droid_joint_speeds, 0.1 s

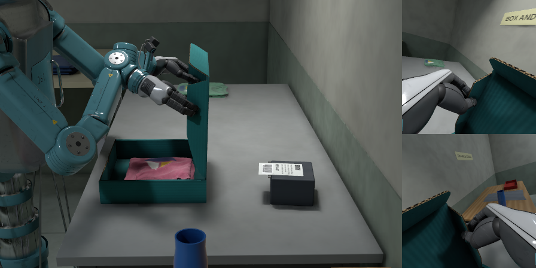R joints 44 14 -54 119 -31 -115 133, 530 -138 256, 85 14 -50, 17 -99 1, 0, tips 19 44 122, 18 58 124, 4 57 123. L joints 47 13 -58 116 -28 -116 136, 536 116 255, 85 -16 -50, -19 -98 0, 0, tips 17 -42 123, 20 -56 126, 3 -54 123. Torso joints 331. Base. Camera 533 -1470 681, 1 94 -35, 100 -2 -1

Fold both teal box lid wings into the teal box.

[-0.07, 0.00, 0.08, 0.02, -0.05, 0.05, -0.07, 1.00, 0.000, 0.000, 0.000, 0.000, 0.000, 0.000, 0.000, 0.000, 0.000, -0.09, -0.02, 0.07, 0.02, -0.08, 0.04, -0.08, 1.00, 0.000, 0.000, 0.000, 0.000, 0.000, 0.000, 0.000, 0.000, 0.000, 0.003, 0.000, 0.000, 0.00]
